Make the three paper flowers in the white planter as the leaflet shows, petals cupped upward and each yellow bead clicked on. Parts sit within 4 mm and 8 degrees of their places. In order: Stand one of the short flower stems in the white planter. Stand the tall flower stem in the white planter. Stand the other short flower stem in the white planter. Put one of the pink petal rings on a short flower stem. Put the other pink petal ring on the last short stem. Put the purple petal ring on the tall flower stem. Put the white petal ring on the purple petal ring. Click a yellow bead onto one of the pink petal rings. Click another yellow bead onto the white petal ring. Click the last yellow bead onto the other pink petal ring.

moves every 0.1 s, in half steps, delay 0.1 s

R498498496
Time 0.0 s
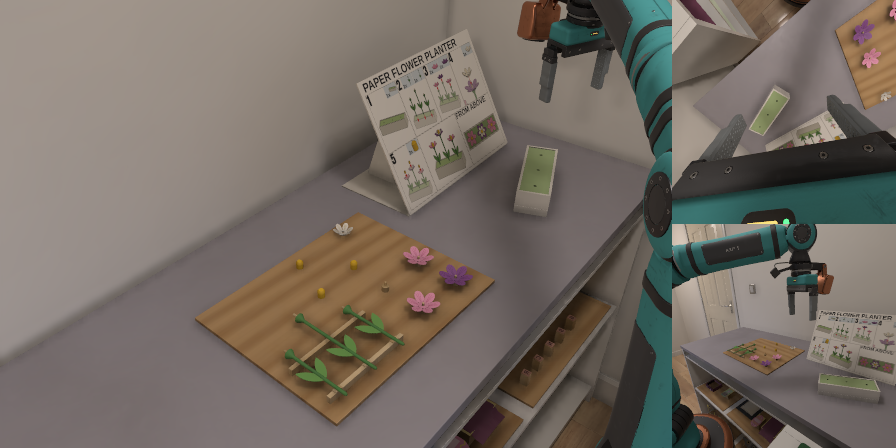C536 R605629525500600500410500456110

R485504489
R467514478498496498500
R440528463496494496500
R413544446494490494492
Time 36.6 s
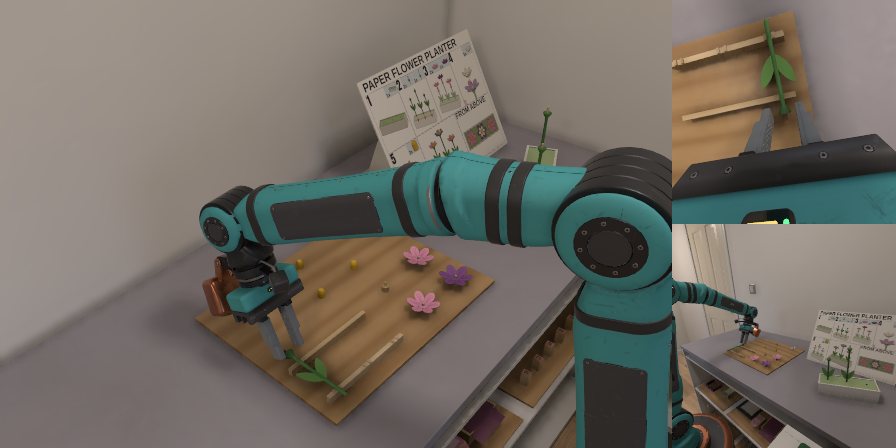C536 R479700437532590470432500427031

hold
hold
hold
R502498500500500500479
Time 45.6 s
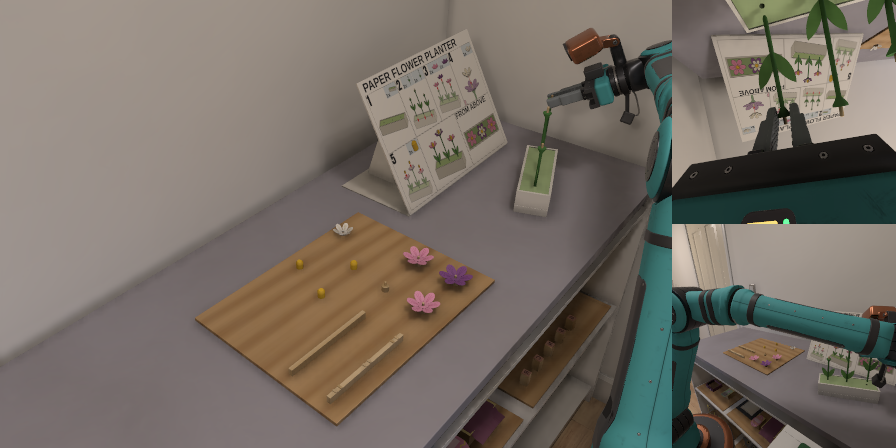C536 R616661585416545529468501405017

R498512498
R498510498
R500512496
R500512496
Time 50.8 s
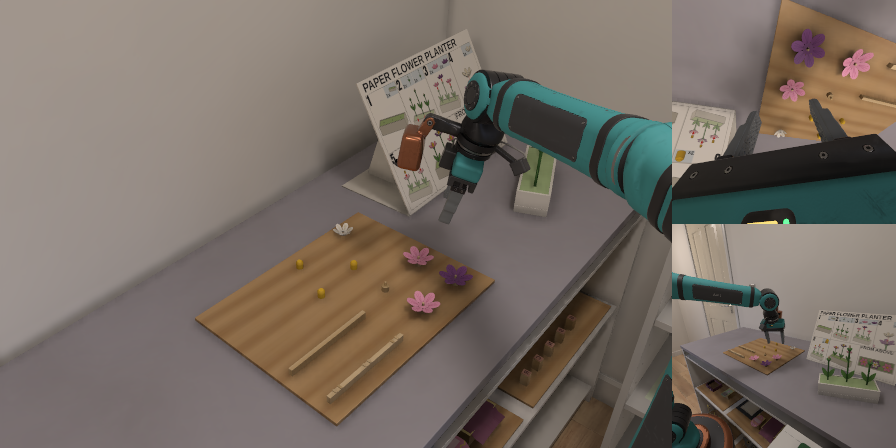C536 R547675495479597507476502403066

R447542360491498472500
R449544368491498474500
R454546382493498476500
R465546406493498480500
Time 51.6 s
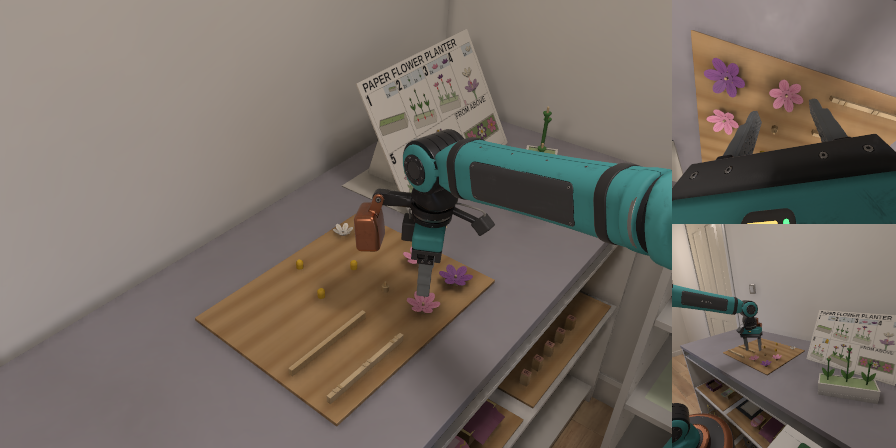C536 R536689467499600501478501403066

R500510496
hold
hold
hold
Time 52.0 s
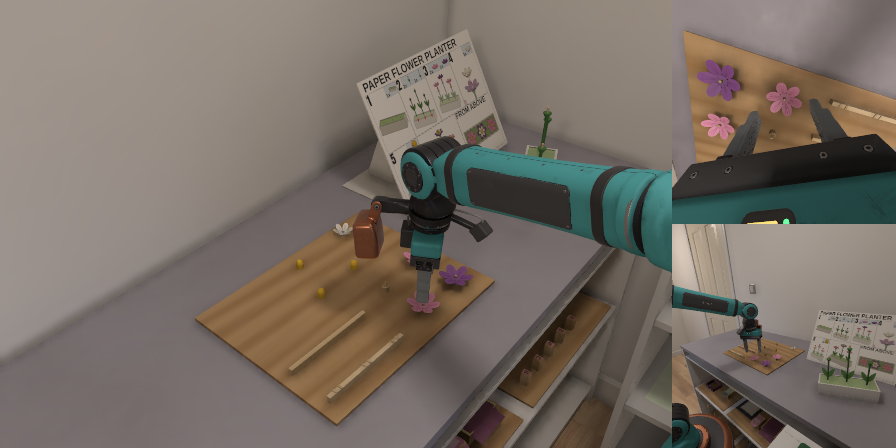C536 R536690467500600500478500402066

hold
hold
R502498500
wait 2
R502512500
R502526500
R502538498
R500544498
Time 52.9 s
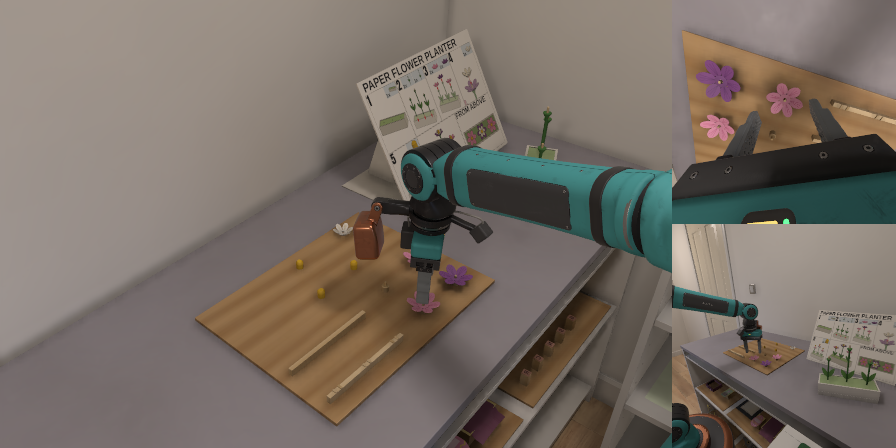C536 R536692467500600500478500402066

R500542498
R500534498
R502526498
R502518498
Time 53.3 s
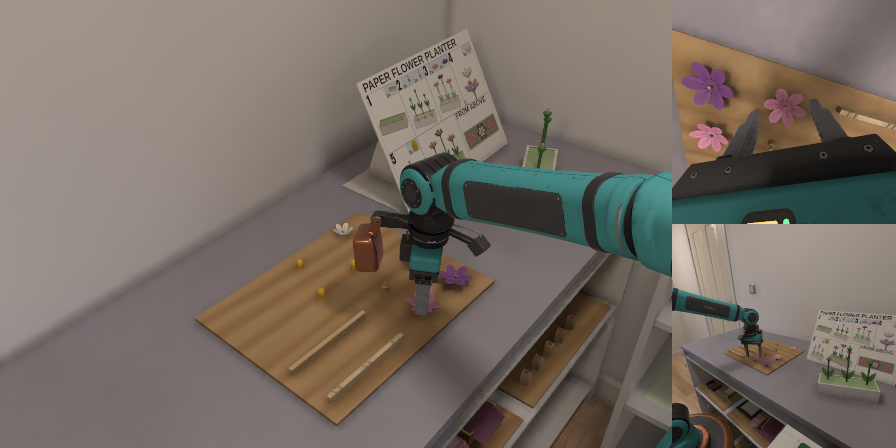C536 R536699467500600500478500402066

hold
hold
hold
R500498498500500500480
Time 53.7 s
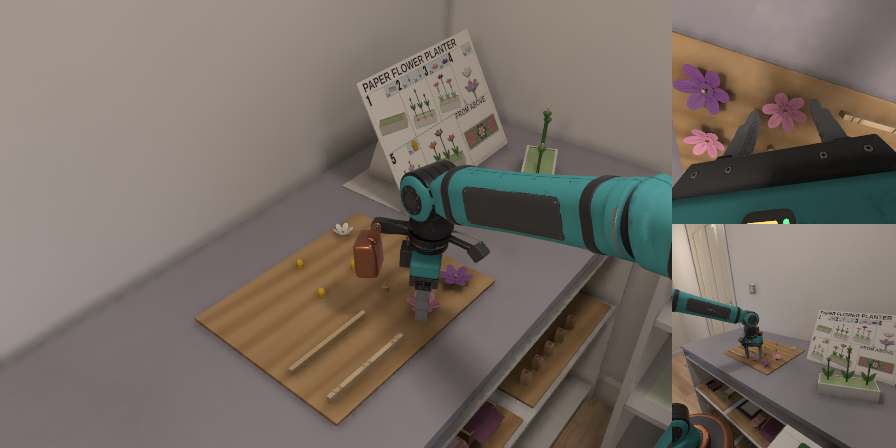C536 R536701467500600500478500402066

hold
hold
hold
hold
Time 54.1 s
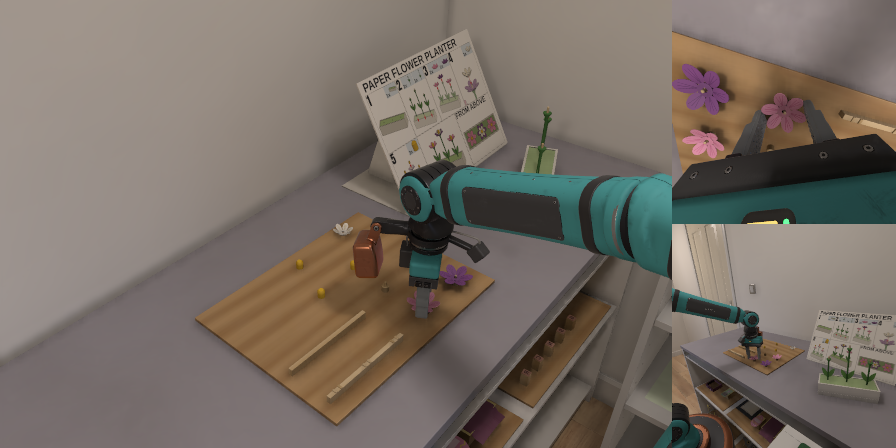C536 R536701467500600500478500402051

hold
R502486500
R502472502
R508454510500498500500
R519442523500494500500
R543440550500490500500
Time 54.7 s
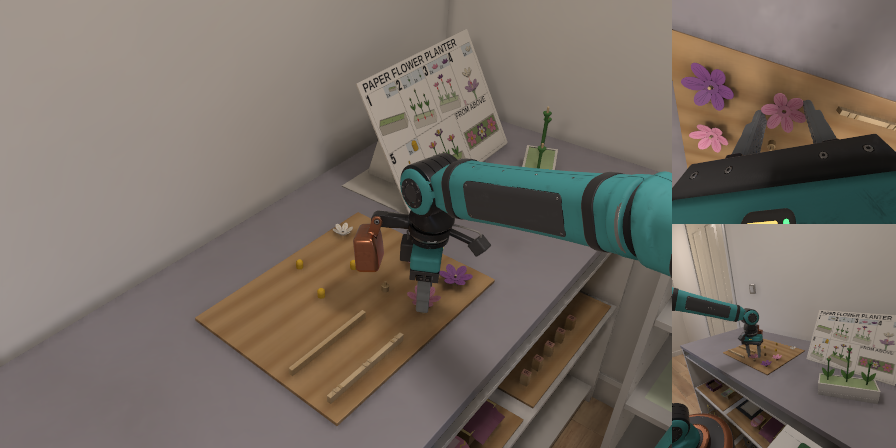C536 R537696468500600500479500402051

R564442577500488500500
R581446598500486500500
R589446610500486500500
R592446614500484498500
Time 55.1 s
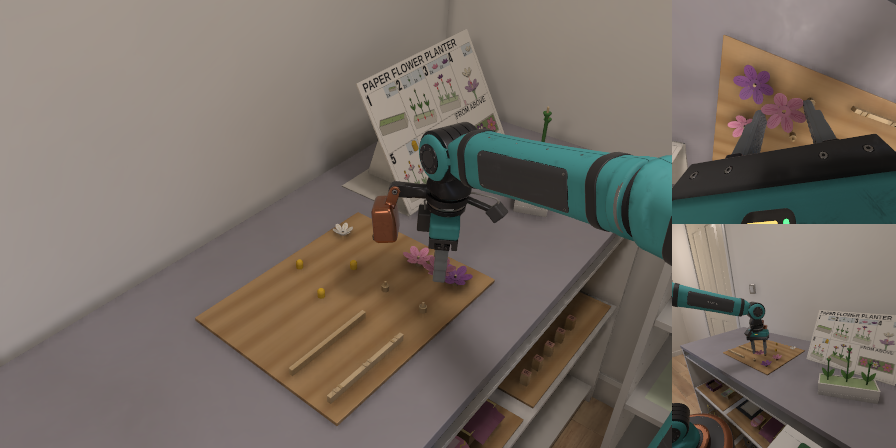C536 R545688479499600500484500401051

R594448616500484498500
R594448616502484498500
R594448616502484498500
R596448613502484498500
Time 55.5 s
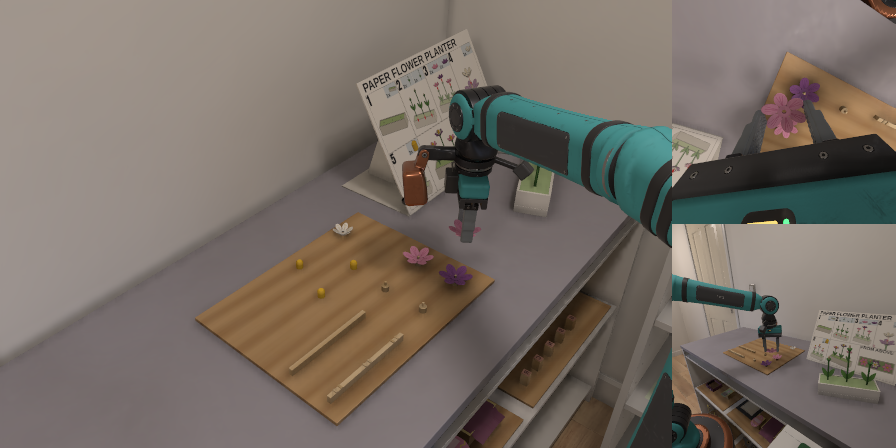C536 R561679499499600500494500400051

R596448613500484498500
R594448616500484498500
R594448616500484498500
R594448616502484498500
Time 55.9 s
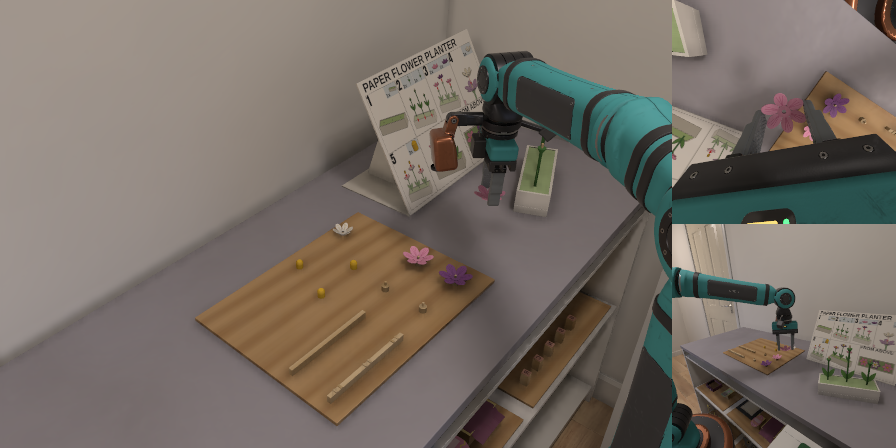C536 R574672516499600499502499400051

R594448616502484498500
R594448614502484498500
R592448614500484500500
R585452606500486500500
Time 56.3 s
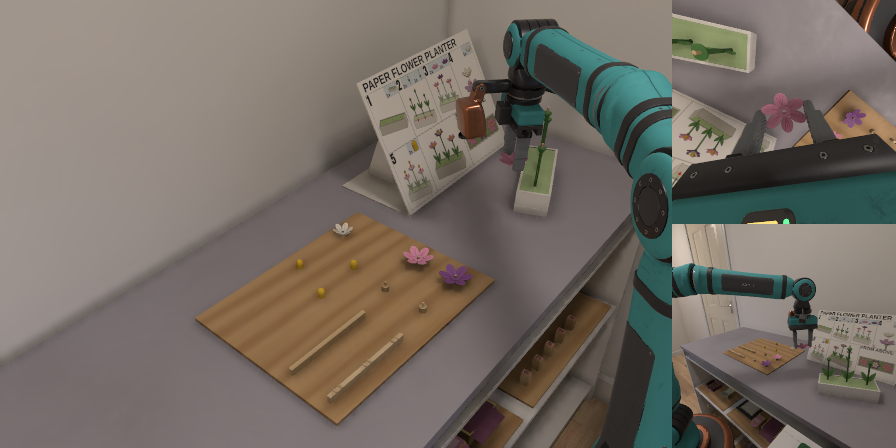C536 R588664534499600500511500401051

R577456596500486500500
R562464577
R547472558502492498500
R532480536502494498500
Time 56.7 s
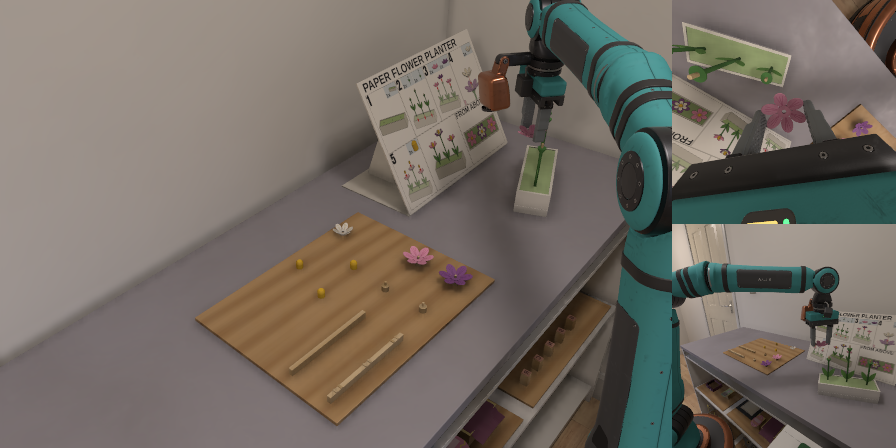C536 R598659546499600499516499401051

R519486523
R511490511
hold
hold
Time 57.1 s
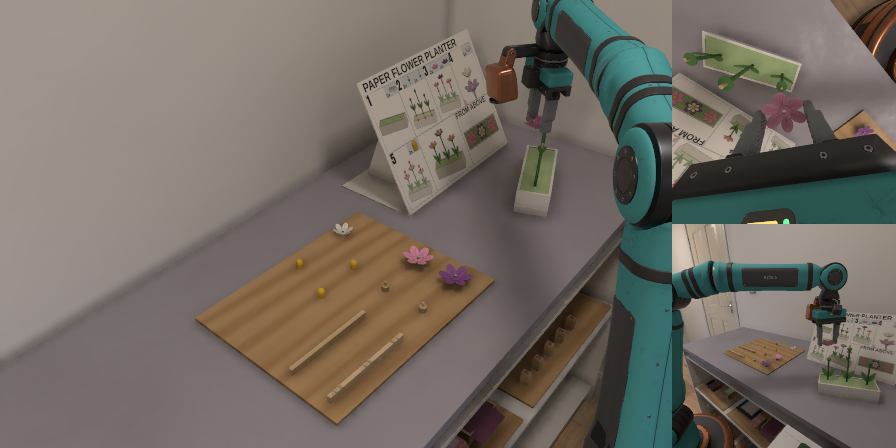C536 R601657551500600500518500402051

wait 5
R498496496
hold
hold
R510506498
R522516499
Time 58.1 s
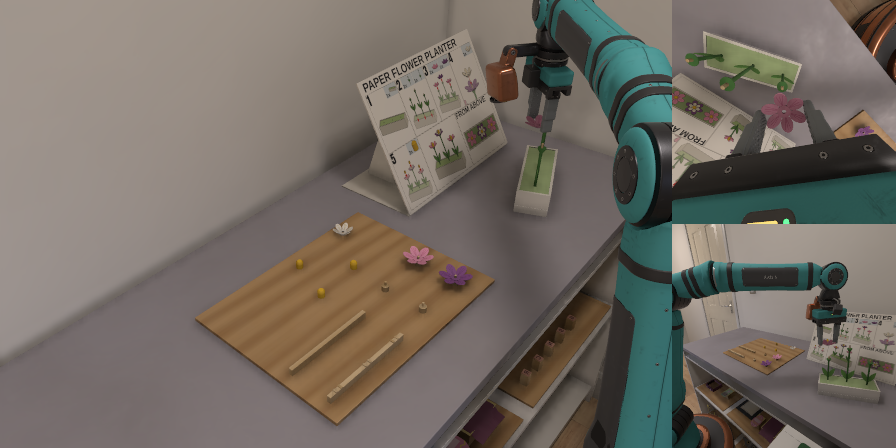C536 R601657551500600500518500402051

R526526499
R522530499
R512532497
R506532498
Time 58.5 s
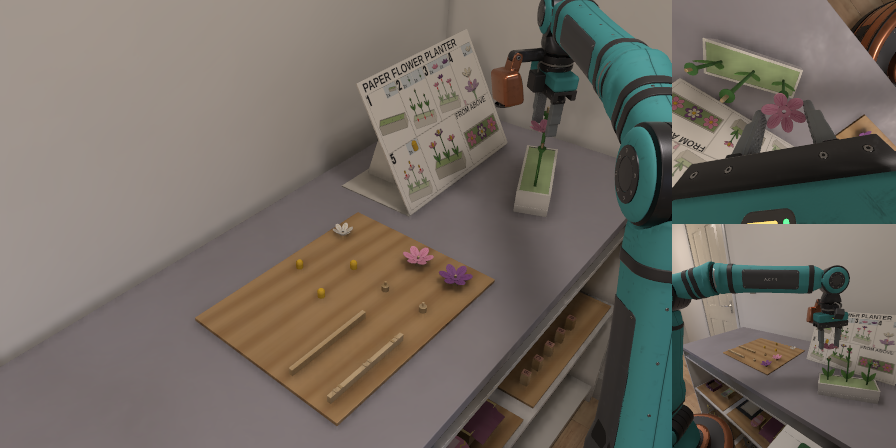C536 R605661551500600500518500402051

R502530498
R500526498
R500522498
R498518498
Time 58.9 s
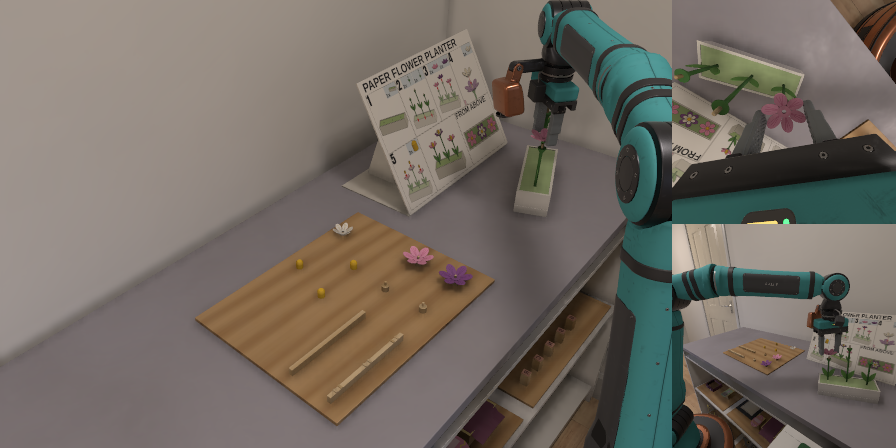C536 R605666551500600500518500402051

R500514498
R498512498
R500508496
hold
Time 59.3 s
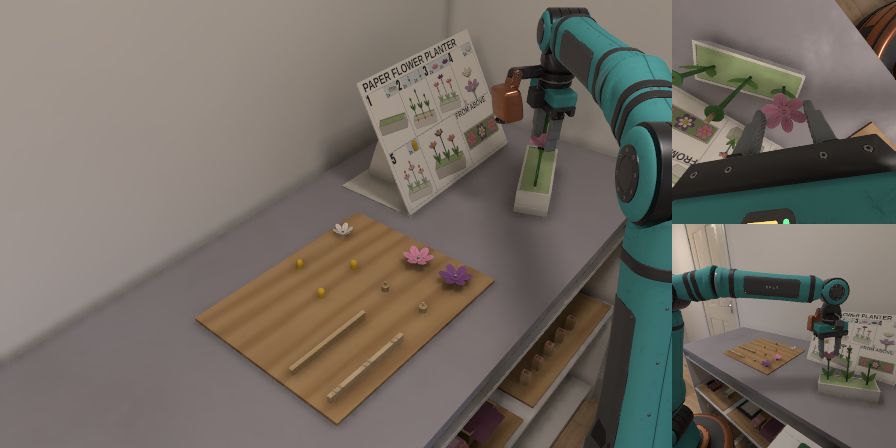C536 R605668551500600500518500402051

hold
hold
hold
R498498498500502500510
hold
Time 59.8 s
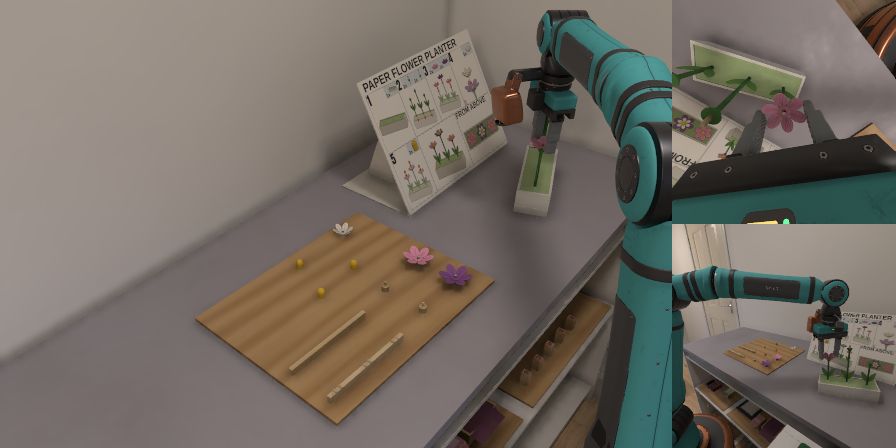C536 R605669551500600500518500402051

hold
hold
R496484494
R492464490500502500500
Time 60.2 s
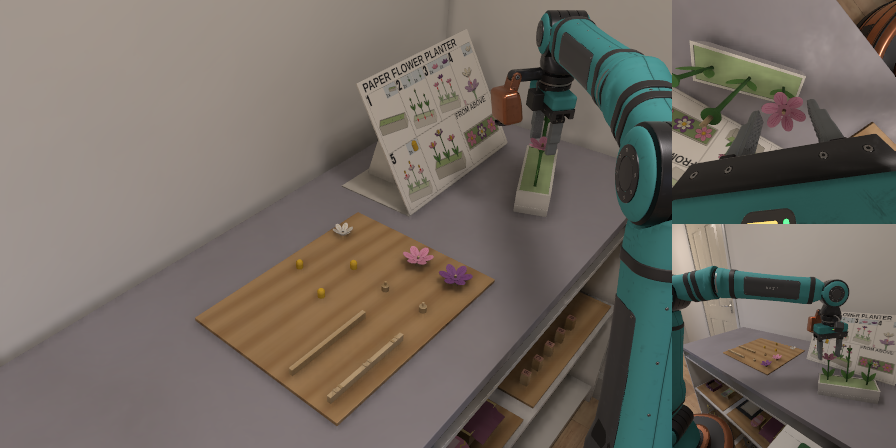C536 R605669551500600500518500402061

R471458475500506500500
R440470455500512500500
R413494434500516500500
R394514421500518500500
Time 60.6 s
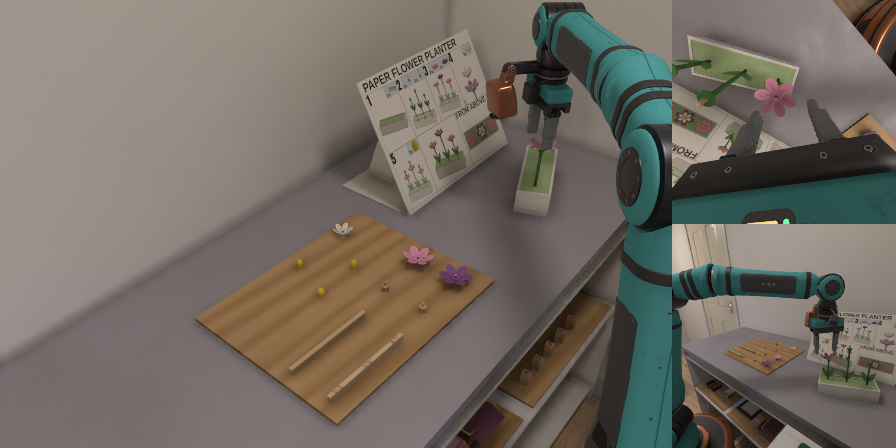C536 R598665546500600500513500401061

R388526413500518500500
R386532414500520500500
R386534412500520500503
R384534412500520500500
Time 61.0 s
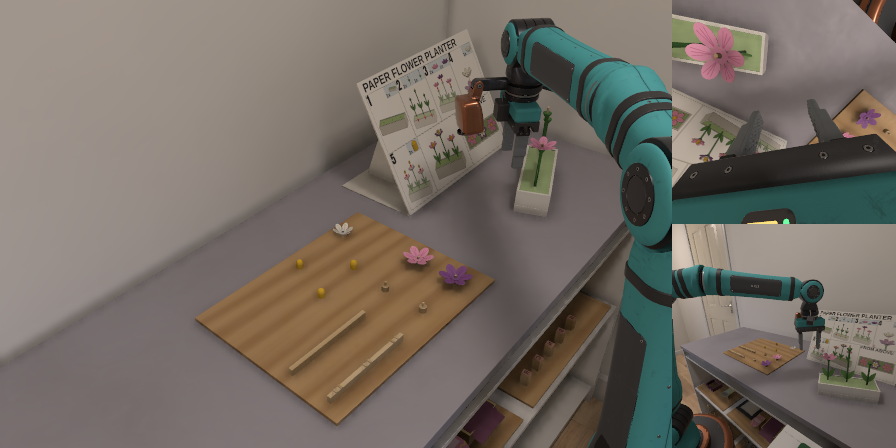C536 R584669535500600500504500400061

R384534412500518500500
R384534412500518502500
R384536412500518502500
R386536412500520502500
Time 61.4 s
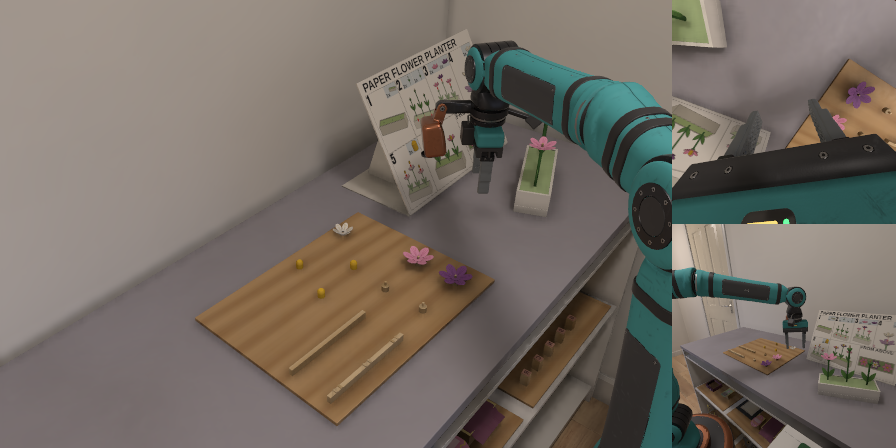C536 R566674522501600500494500400064

R384536412500520502500
R386534412500520502500
R392536417500518502500
R404540429500516502500
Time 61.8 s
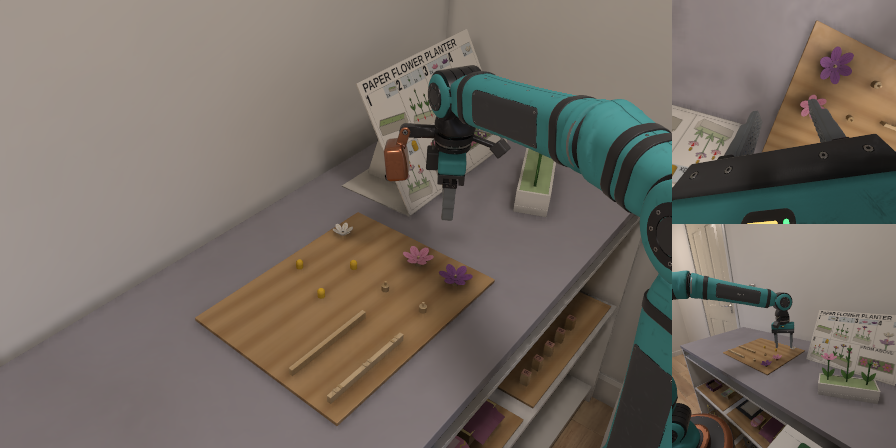C536 R549680509501600500484500401064

R427544444500512500500
R452544462500510500500
R473538479
R487528489
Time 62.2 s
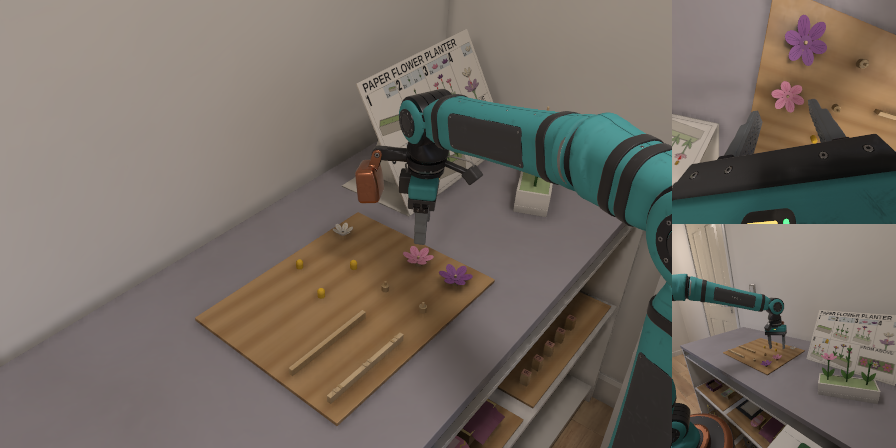C536 R538687500501600500477500403064

R496518496
R500510498
hold
hold
